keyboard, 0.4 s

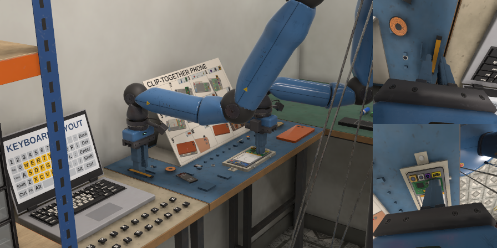R 229 680 1660, 0 100 0, 78 1 -62, 0. L -162 666 1530, 0 100 0, -63 0 -78, 17. Base. Camera 706, -1 33 94, 100 3 0

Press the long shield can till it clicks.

R> r3
